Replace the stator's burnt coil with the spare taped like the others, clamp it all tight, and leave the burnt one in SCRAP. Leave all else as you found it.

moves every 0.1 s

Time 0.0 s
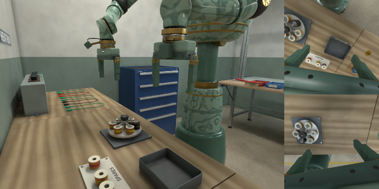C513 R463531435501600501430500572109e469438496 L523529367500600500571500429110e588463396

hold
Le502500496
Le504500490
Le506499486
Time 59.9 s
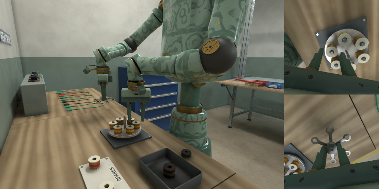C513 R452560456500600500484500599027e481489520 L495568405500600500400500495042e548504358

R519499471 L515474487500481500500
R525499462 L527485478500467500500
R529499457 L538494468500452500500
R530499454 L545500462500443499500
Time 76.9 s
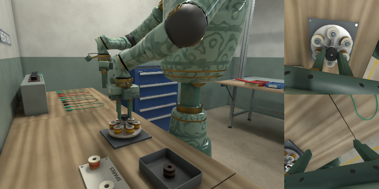C513 R451545469500600500483500599109e480482534 L483566404500600500591499541031e525488351

hold
L500500500500500500500
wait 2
L500500500500498500513
L500500500500493500500
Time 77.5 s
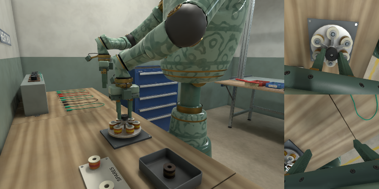C513 R451545469500600500483500599109e480482534 L483566404501600500591499541044e525488351

L500500501500474500500
L500499501500455501500
L500499500500445501500
L501500500500442500500
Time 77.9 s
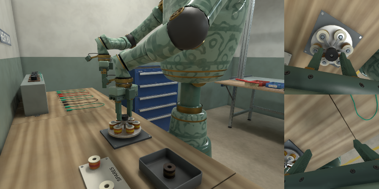C513 R451545469500600500483500599109e480482534 L483566404500600500557500582044e527490352

L500500500500442500500
L500500500500442500500
L500500500500443500500
L501500500500442500500
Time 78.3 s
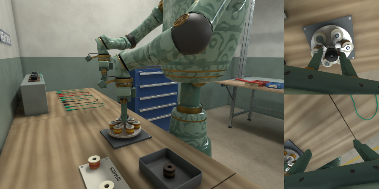C513 R451545469500600500483500599109e480482534 L483567404500600500477500597044e530493353

L500499500500442500500e509510506
L501499500500442500500
L501500500500443500500
L500500500500443500500
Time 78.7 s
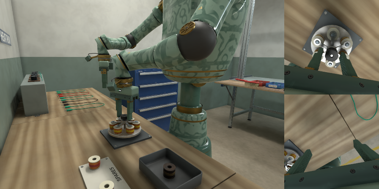C513 R451545469500600500483500599109e480482534 L483566404500600500418500558044e533497355

L500500501500442500500
L500500501500442500500
L500500500500443500500
L501500500500443500500
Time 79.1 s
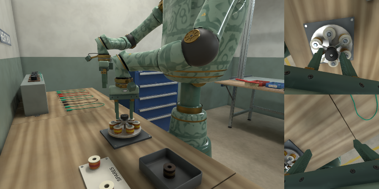C513 R451545469500600500483500599109e480482534 L483567405500600500402500479044e537500358

L501499500500442500500
L500499500500442500500
L500500500500443500500
L501500500500443500500
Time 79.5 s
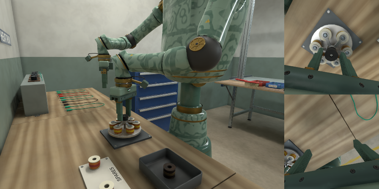C513 R451545469500600500483500599109e480482534 L483566404500600500459500409044e541504362

L501500500500442500500
L500500500500442500500
L500500500500442500500
L501499500500442500500
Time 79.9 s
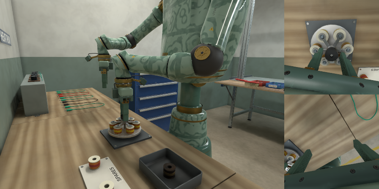C513 R451545469500600500483500599109e480482534 L483567404500600500540500408044e545508368

L501499500500443500500
L500500501500443500500
L500500501500443500500
L500500500499446500460
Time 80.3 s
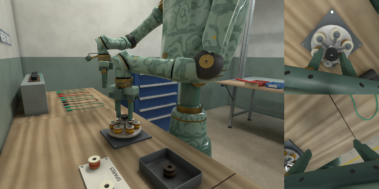C513 R451545469500600500483500599109e480482534 L483567405500600501594500467044e550512378

L501499500499467500460
L501499500500494500461
L500499500500526500500
L500499500500549500500
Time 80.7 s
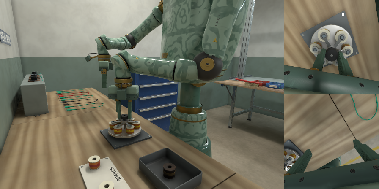C513 R451545469500600500483500599109e480482534 L483567404500600500598500481031e551512381

L500499500500561500500
L500500500500562501500e487490471
L500500500500562501500
L500500500500562500500
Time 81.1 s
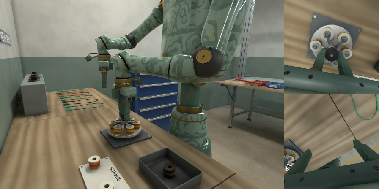C513 R451545469500600500483500599109e480482534 L483567404500600500548500413031e546508370

L500500500500562500500
L500500500500562500500
L500500500500562500500
L500500500500562500500
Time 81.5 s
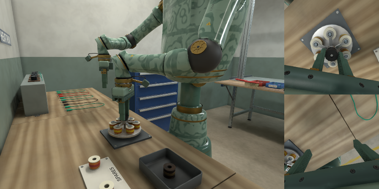C513 R451545469500600500483500599109e480482534 L483567404500600500462500407031e541504363

L500500500500562500500
L500500500500562500500
L500500500500562500500
L500500500500562500500
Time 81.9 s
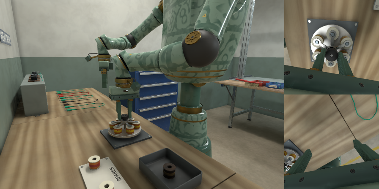C513 R451545469500600500483500599109e480482534 L483567405500600500404500471031e536500358

L500500500500562500500
L500500500500562500500
L500500500500561500500
L500500500500562500500
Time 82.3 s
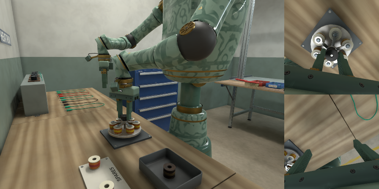C513 R451545469500600500483500599109e480482534 L483567405500600500417500556031e533496355

L500500500500562500500
L500500500499562500500
L500500500499562500500
L500500500499562500500
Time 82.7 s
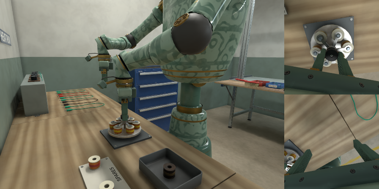C513 R451545469500600500483500599109e480482534 L483567405500600501481499598031e529492352

L500500500499562500500e494494498
L500500500499562500500
L500500500499562500500
L500500500499558500500
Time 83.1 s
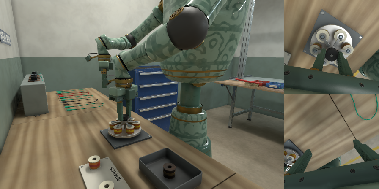C513 R451545469500600500483500599109e480482534 L483567404500600501564499577031e526489351

L500500500499537501500
L500500500500515501500
hold
hold
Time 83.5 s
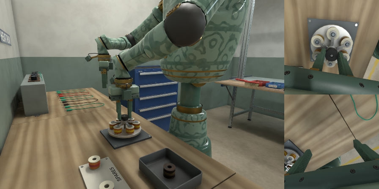C513 R451545469500600500484500599109e480482534 L483567404501600501591499541031e525488351

L500500500500498501513
L500500500500492501500
L500500500500472500500
L500499500500451500500
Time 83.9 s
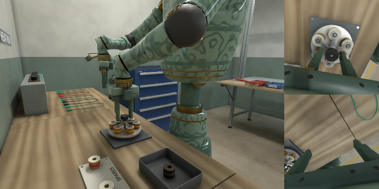C513 R451545469500600500483500599109e480482534 L483567404500600501583500556044e525488351

L500499500500440500500
L500499500500438500500
L501500500500438500500
L501500500500438500500e510510505
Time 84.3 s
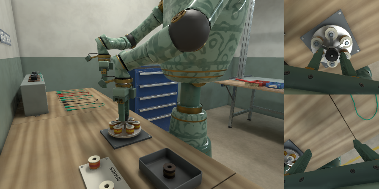C513 R451545469500600500483500599109e480482534 L483567404500600501510499600044e528491352

L500500500500438500500
L500500500500438500500
L500500500499438500500
L500500500499438500500
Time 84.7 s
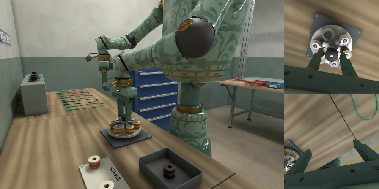C513 R451545469500600500484500599109e480482534 L483567404500600500429500570044e532495354

L501500500500438500500
L501499500500438500500
L500499501500438500500
L500500501500438500500
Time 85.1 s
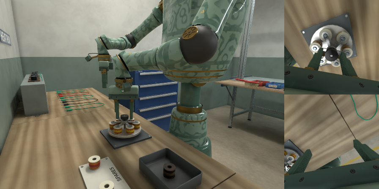C513 R451545469500600500483500599109e480482534 L483567404500600500401500489044e535499357

L500500500500438500500
L500500500500438500500
L501500500500438500500e512512513
L501500500500438500500
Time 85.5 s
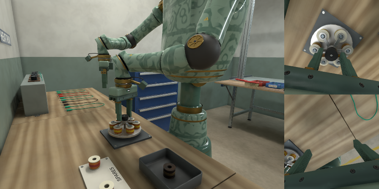C513 R451545469500600500483500599109e480482534 L483567404500600500447500415044e540503361

L501499500500439500500
L500499500500438500500
L500500500500438500500
L500500500500438500500
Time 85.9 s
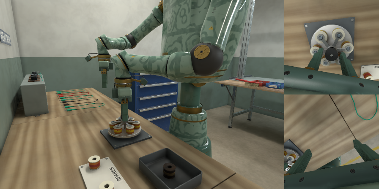C513 R451545469500600500483500599109e480482534 L483567404500600500533500405044e545507368

L500500500499438500500
L500499500499438500500
L501500500500439500500
L501500500500443500460
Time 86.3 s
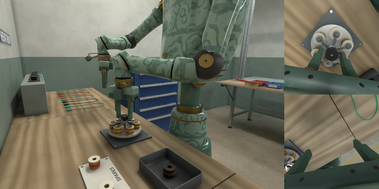C513 R451545469500600500484500599109e480482534 L483567404500600500594500466044e550511378

L501500500500465500460
L500499500499493500468e500500501
L500499500499525500500
L500499500500549501500
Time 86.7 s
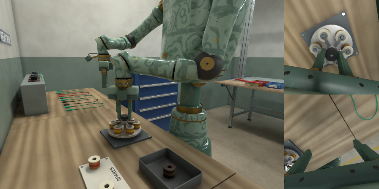C513 R451545469500600500483500599109e480482534 L483567404500600500598500482031e551512380

L500499500500560500500
L500499500500562500500
L500499500500563500500
L501499500500562500500
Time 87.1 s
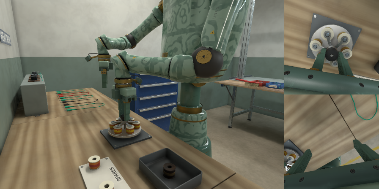C513 R451545469500600500483500599109e480482534 L483567404500600500549500413031e546509370

L501499500500562500500
L501499500500562500500
L501500500500562500500
L501500500500562500500
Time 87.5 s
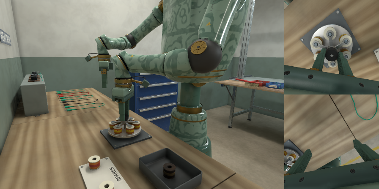C513 R451545469500600500483500599109e480482534 L483567405500600500473500404031e541504363

L501500500500562500500
L500500499500562500500
L500500499500562500500
L500500499500561500500
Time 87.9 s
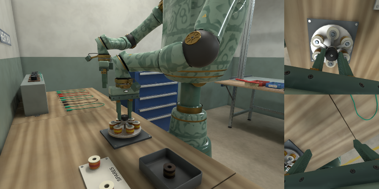C513 R451545469500600500483500599109e480482534 L483567405500600500404500471031e536500358

L500500499500561500500
L500500499500562500500
L500500499500563500500
L500500499500562500500
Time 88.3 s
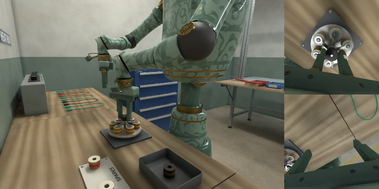C513 R451545469500600500483500599109e480482534 L483567405500600500411500546031e533496355

L500500499500562500500
L500500499500562500500
L499500499500562500500
L499500500500562500500
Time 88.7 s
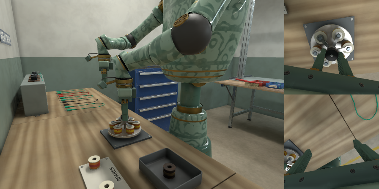C513 R451545469500600500483500599109e480482534 L483567404500600500491500600031e529492353

L499500500500562500500
L499500500500562500500
L500500500500562500500
R500500500 L500500500500558500500
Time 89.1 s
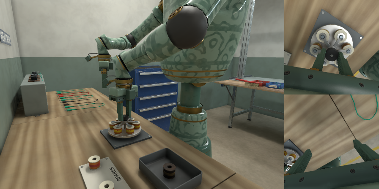C513 R451545469500600500483500599109e480482534 L483567404500600500564500577031e526489351

L500500500500537500500
L500500500500515500500
hold
hold
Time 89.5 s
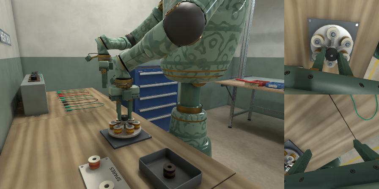C513 R451545469500600500484500599109e480482534 L483567404500600500591500542031e524487351

L500500500500497500513
L500500500500492500500
L500499500500473500500
L500499501500453500500
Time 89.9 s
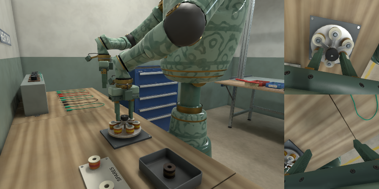C513 R451545469500600500483500599109e480482534 L483567404500600500582500557044e525488351

L501500501500443500500
L501500500500441500500e510510503
L500500500500440500500
L500499500500440501500
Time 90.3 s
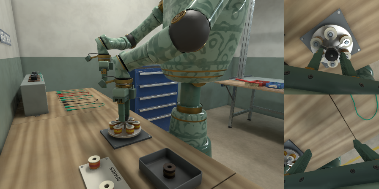C513 R451545469500600500483500599109e480482534 L483567404500600500513500599044e528492353

L500499500500440501500
L501500500500440500500
L500500500500441500500
L500500500500441500500
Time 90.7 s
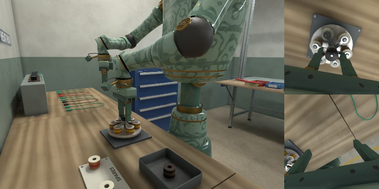C513 R451545469500600500483500599109e480482534 L483567404500600500433500575044e531495354

L500500500500440500500
L501500500500440500500
L501500500500440500500
L500499500500441500500
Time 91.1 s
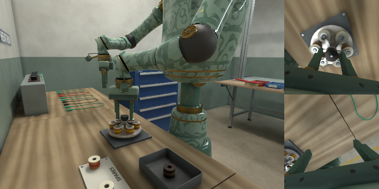C513 R451545469500600500483500599109e480482534 L483567404500600500400500498044e535498356

L500499500500441500500
L500500500500440500500
L500500500500440500500
L501500500500440500500e512511513
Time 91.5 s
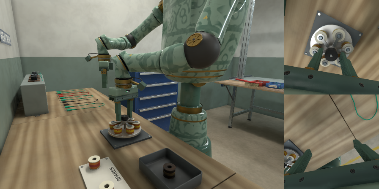C513 R451545469500600500483500599109e480482534 L483567404500600500436500423044e539502360

L501500500500441500500
L501500501500445500460
L500500500500466500460
L500499500500493500469
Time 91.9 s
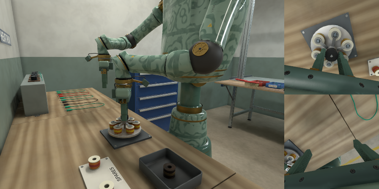C513 R451545469500600500484500599109e480482534 L483567404500600500503500400031e543506365

L500499500500523500500
L500499500500544500500
L500500500499554500500
L500500500500556501500
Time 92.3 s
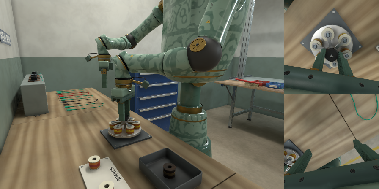C513 R451545469500600500483500599109e480482534 L483567404500600500454500411031e540503362

L500500500500556501500
L500500500499556500500
L500500500499556500500
L500500500500556501500
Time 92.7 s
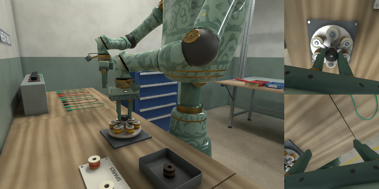C513 R451545469500600500483500599109e480482534 L483567404500600500404500472031e536499358

L500500500500556501500
L500500500500556501500
L500500500500556501500
L500500500500556501500
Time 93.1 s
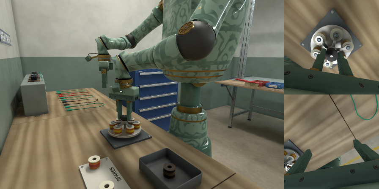C513 R451545469500600500484500599109e480482534 L483567404500600500409500541031e532496355

L500500500500556500500
L500500500500554500500
L501500500500547500500
L501500500500539500500
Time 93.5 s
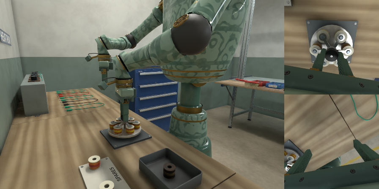C513 R451545469500600500483500599109e480482534 L483567404500600500471500596031e529492353

L501500500500536500500
L501500500500535500500
L501500500500535500500
L501500500500534500500
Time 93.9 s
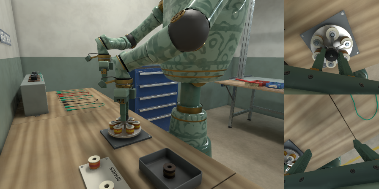C513 R451545469500600500483500599109e480482534 L483567405500600500519500598032e527491352

L500500500500523500500e500500499
hold
hold
hold
